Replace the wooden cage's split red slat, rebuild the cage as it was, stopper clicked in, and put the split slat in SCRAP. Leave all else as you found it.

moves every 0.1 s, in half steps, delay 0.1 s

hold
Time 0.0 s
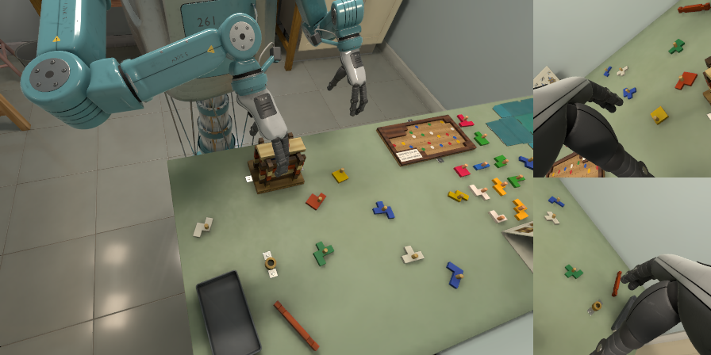C558 R514610332500600500553500415096t515488623i524605624m506606625e433575327 L572628399500600500447500585096t515512623i523394624m506394625e560620480

hold
Li501500500
Li502500500m501500500
Li502500500m502500500
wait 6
Ri501500500
Ri502500500m501500500
Rm502500500
Rm502500500
hold
Ri501500500
hold
hold
L504498498
L511492493501502498500
L524484484502504494500
L537476471506508490500
L555468460507510485500
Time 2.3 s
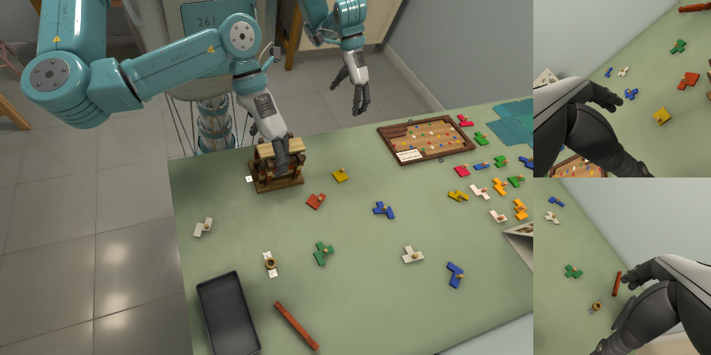C558 R514610332500600500553500415096t515488623i524605624m506606625e433575327 L575626398502600501448500585096t515512623i523394624m506394625e562619477

L568460450507512482500
L574458447507514482500
L576458447508516481500
L571466450509514484500
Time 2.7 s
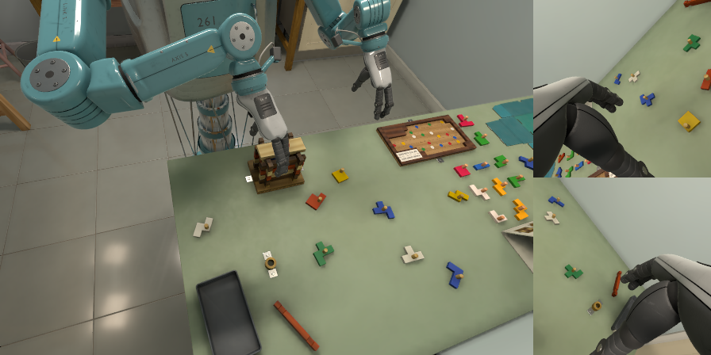C558 R514610332500600500553500415096t515488623i524605624m506606625e433575327 L588619388513599506455501589096t515512623i523394624m506394625e573613466

L560476457507512485500
L544488469505508488500
L527498484501504493500
L512504492500502497500
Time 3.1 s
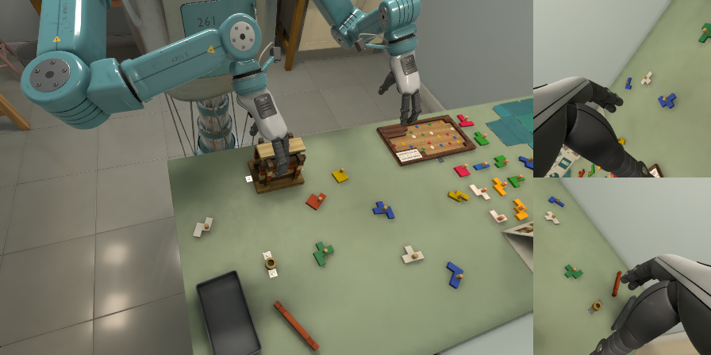C558 R514610332500600500553500415096t515488623i524605624m506606625e433575327 L601613379524597510463499593096t515512623i523394624m506394625e579606457

hold
hold
L500500500498500499500
hold
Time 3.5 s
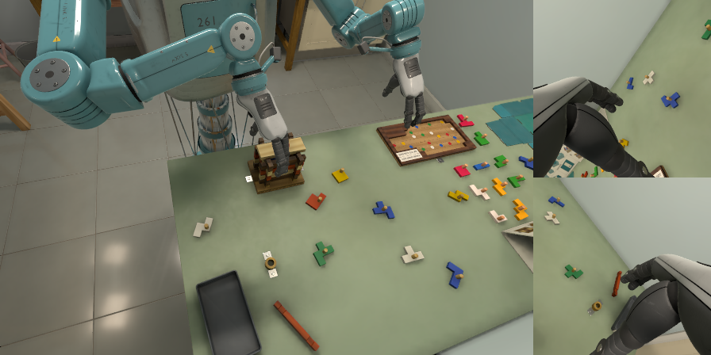C558 R514610332500600500553500415096t515488623i524605624m506606625e433575327 L603614378525596510464500593096t515512623i523394624m506394625e580606457

hold
hold
B500500495
B499501487
B498502478
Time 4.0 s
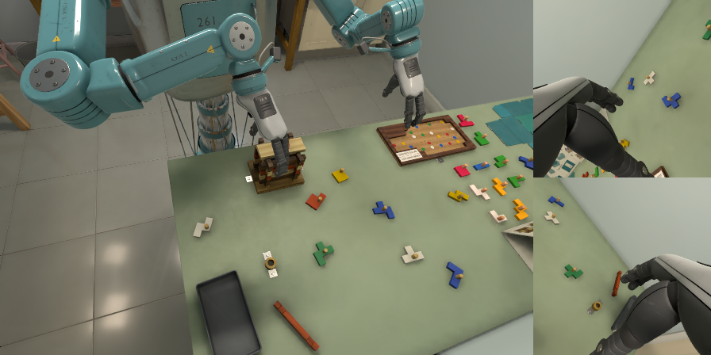C558 R514610332500600500553500415096t515488623i524605624m506606625e433575327 L603614378526596509464500593096t515512623i523394624m506394625e580606456

B497503469
B497503461
B496504454
B496505447
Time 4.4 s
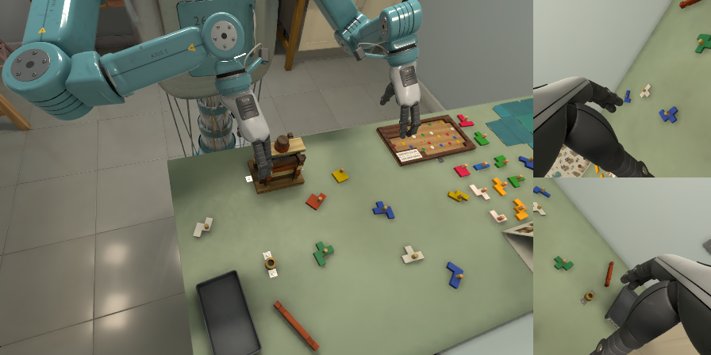C558 R504610329500600500545500411096t515488623i524605624m506606625e423575332 L597614368527596507473500596096t515512623i523394624m506394625e581606448

B495505440
B495506435
B495506430
B494507426
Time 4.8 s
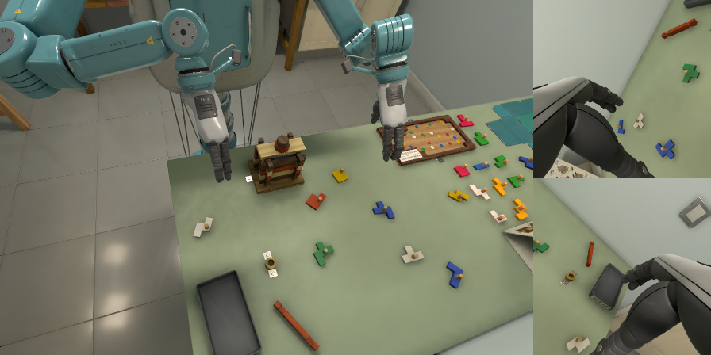C558 R485610327500600500529500404096t515488623i524605624m506606625e406575344 L583614348527596502490500600096t515512623i523394624m506394625e582606430

B494507422
B494507420
B494507419
B494507418
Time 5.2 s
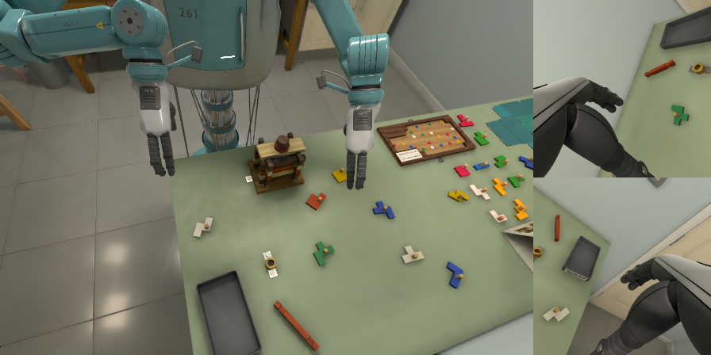C558 R460610330500600500506500400096t515488623i524605624m506606625e386575365 L560614328527596496514500599096t515512623i523394624m506394625e578606407

B494507418
B494507420
B494507423
B494507426
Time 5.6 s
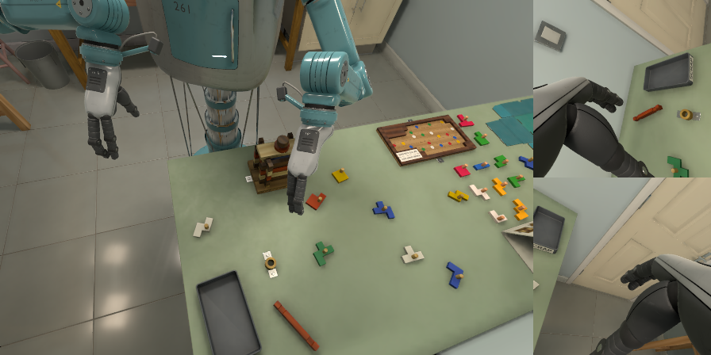C558 R434610339500600500481500402096t515488623i524605624m506606625e371575391 L531614312525596489538500593096t515512623i523394624m506394625e567606385

B494506430
B495506436
B495505442
B496504448
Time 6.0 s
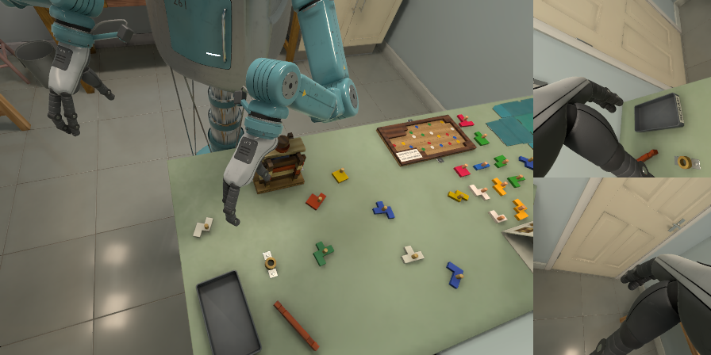C558 R414610352500600500461500408096t515488623i524605624m506606625e364575415 L503614305523596484556500583096t515512623i523394624m506394625e555606368

B497504454
B497503462
B497503471
B498502479
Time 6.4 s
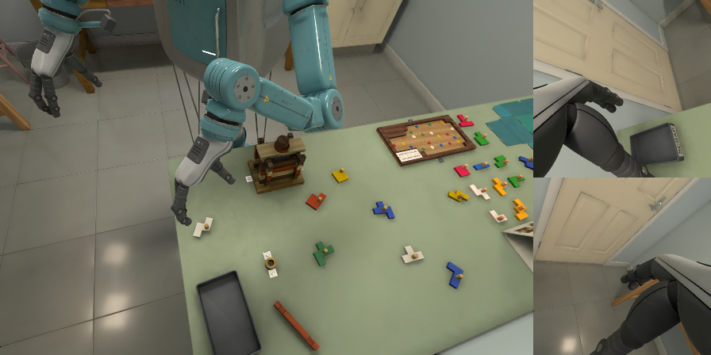C558 R403610362500600500448500415096t515488623i524605624m506606625e363575432 L484614303520596481568500574096t515512623i523394624m506394625e544606359

B499501487
hold
hold
hold
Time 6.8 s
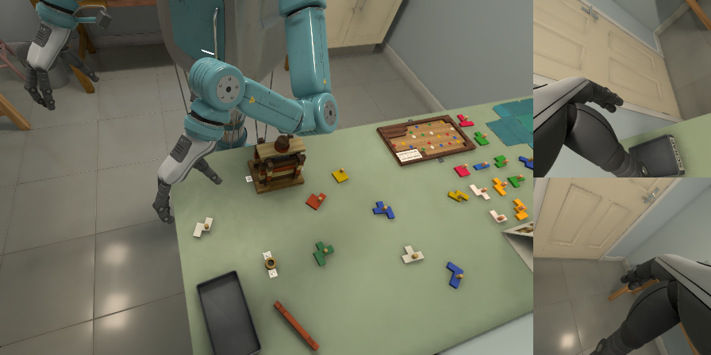C558 R400610366500600500444500417096t515488623i524605624m506606625e363575438 L479614303519596480571500571096t515512623i523394624m506394625e541606356

hold
hold
hold
R500504500e503514500 L500504500
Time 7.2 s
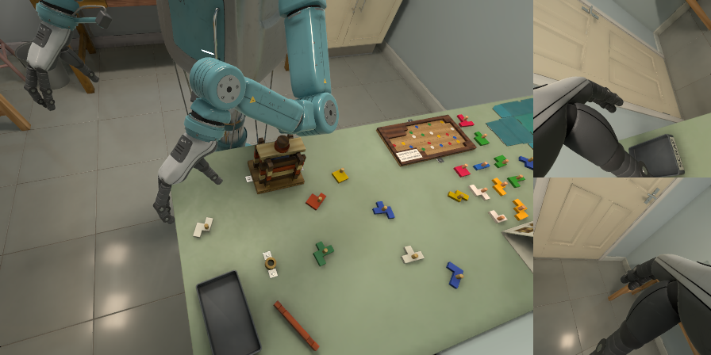C558 R400610366500600500444500417096t515488623i524605624m506606625e363575438 L479614303519596480571500571096t515512623i523394624m506394625e541606356

R500516500e506538500 L500516500e501514498
R500530500e508560496 L500530500e504526495
R498542499e510574495 L498542499e504538495
R500552497e510580495 L498552499e503544497
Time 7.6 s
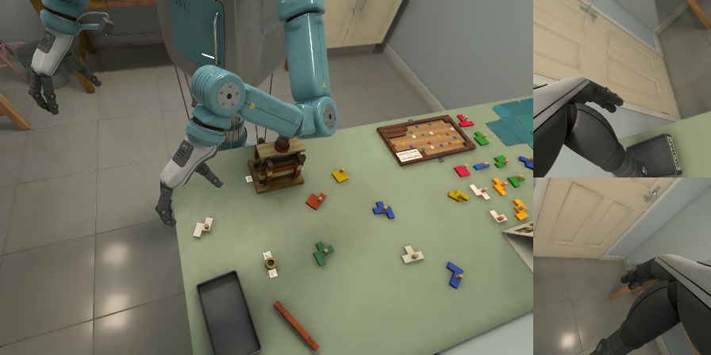C558 R400614366500600500444500417096t515488623i524605624m506606625e364582437 L479618303519596480571500571096t515512623i523394624m506394625e542608356

R500556500e508580496 L500554500e504546498
R500548500e507572495 L500548500e504544495
R500542500e504564493 L500544500e502542494
R500542500e504562493 L501542498e501544493
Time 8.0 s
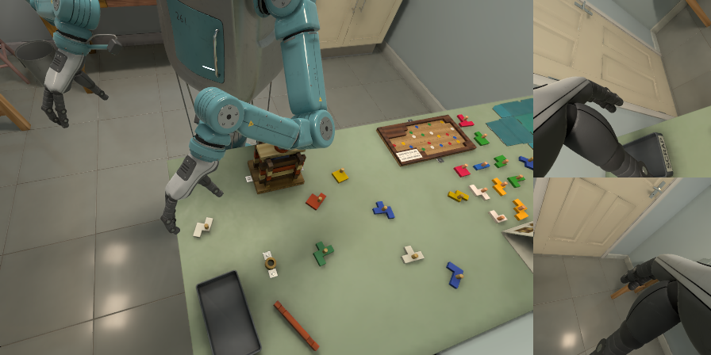C558 R400625365500600500444500417096t515488623i524605624m506606625e365598437 L479629303519596480571500571096t515512623i523394624m506394625e543618356

R500548500e504566493 L501546498501500498500e502546494
R500546500501500498500e505566491 L500546500e501546493
R500544500e505564491 L499544502e501544493
R500542500e505562491 L500540500e502544494
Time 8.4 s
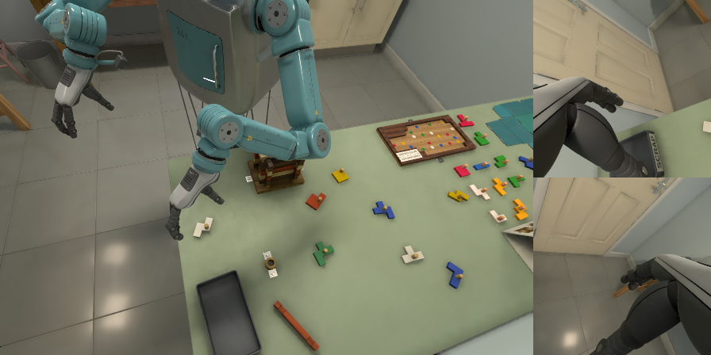C558 R400634366501600501444501417096t515488623i524605624m506606625e366611435 L479639303520596481571500571096t515512623i523394624m506394625e543627354

R500542500e505562491 L500542500e502542494
R500540500e506562490 L500542500e504542493
R500542500e509566489 L500542500e504542493
R500540500e510566488 L500538500e504542493
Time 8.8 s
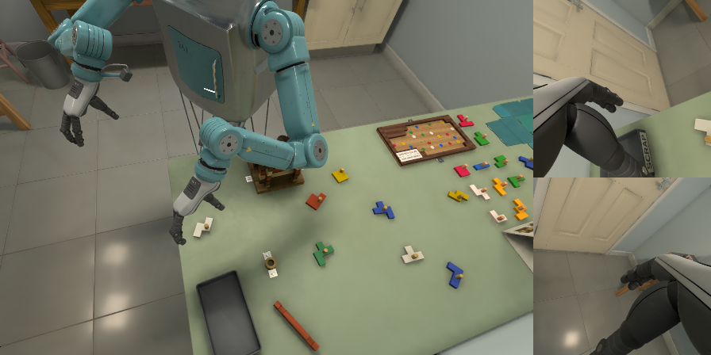C558 R400643365501600501444501417096t515488623i524605624m506606625e367625433 L479647303520596481571500571096t515512623i523394624m506394625e543636353

R502534501499500502500e510564485 L499532502e503540490
R501500498500500500500e499496502 L501498498500500500500
hold
L500504500
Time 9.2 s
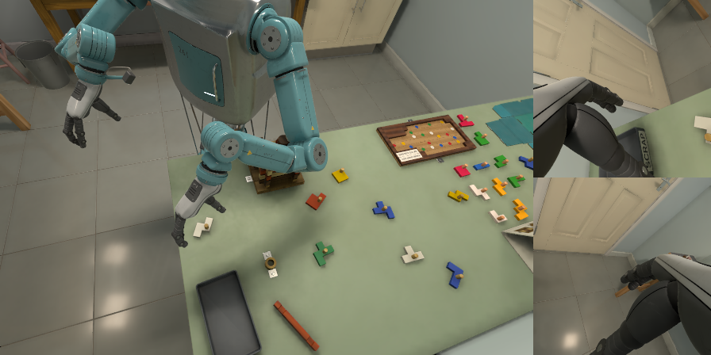C558 R400645366500600501444501417096t515488623i524605624m506606625e369631432 L479649302520596480571500571096t515512623i523394624m506394625e544639352

hold
hold
L500500500
L500500500500500500500e507492495
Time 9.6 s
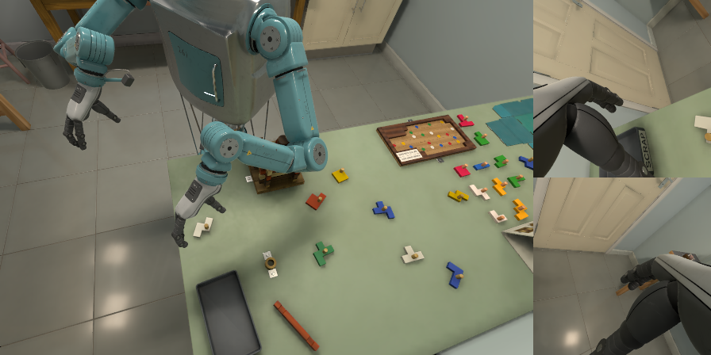C558 R400646366501600501444501417096t515488623i524605624m506606625e368630433 L479649302521596480571500571096t515512623i523394624m506394625e544639352

Le514486493
Le516482493
hold
hold
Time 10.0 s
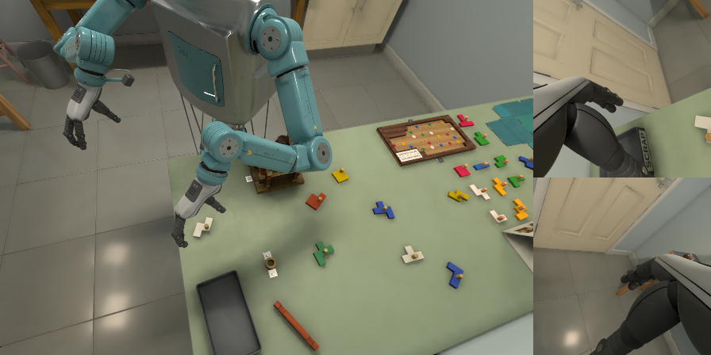C558 R400646366501600501444501417096t515488623i524605624m506606625e368630433 L479649302521596480570500571096t515512623i523394624m506394625e546637351

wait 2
L500500500
Le518476489
Le534452479
Le539436475
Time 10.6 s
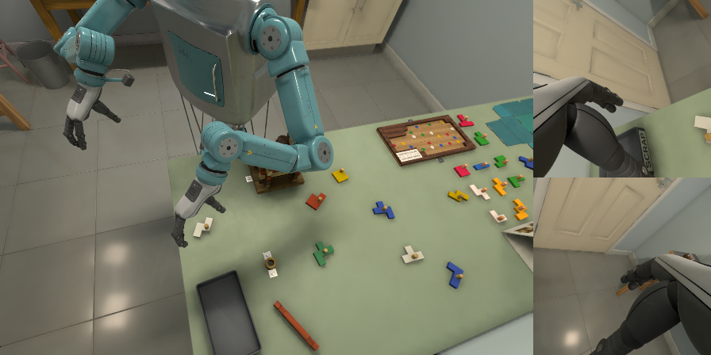C558 R400646366501600501444501417096t515488623i524605624m506606625e368630433 L479649303521596480571500571096t515512623i523394624m506394625e548635350

L500500500e535436477
Le531436479
Le525440482
Le520442486
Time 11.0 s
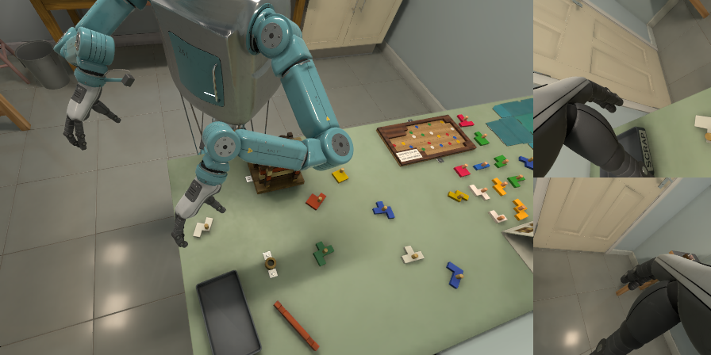C558 R400646366501600501444501417096t515488623i524605624m506606625e368630433 L479649302521596480570500571096t515512623i523394624m506394625e555622345

Le516446487
Le511456491
hold
hold
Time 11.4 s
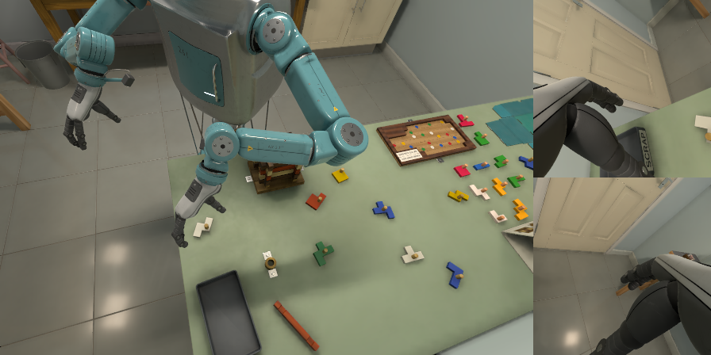C558 R400646366501600501444501417096t515488623i524605624m506606625e368630433 L479649302521596480570500571096t515512623i523394624m506394625e558611342

hold
L504502495t500496501i500508501m500505500
L511504491t500490501i500514501m500511500
L521506481t500488501i501514500m500512500
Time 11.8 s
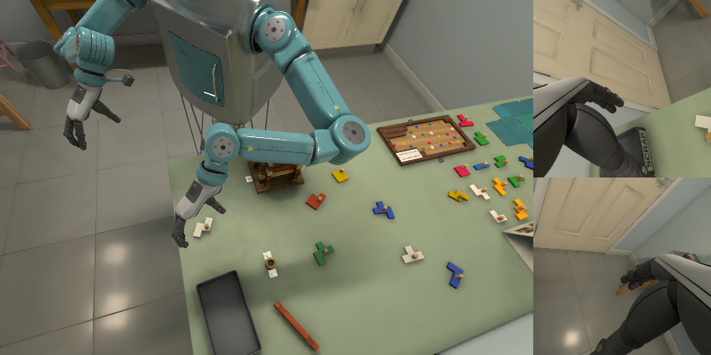C558 R400646366501600501444501417096t515488623i524605624m506606625e368630433 L480649302521596480571500571096t515510624i523400625m506397625e558610342

L530508473t500487500i501511500m500512500
L542512462t500488500i500512500m500512500
L552516455t500488500i500513500m500512500
L558518447t500487500i500512500m500512500
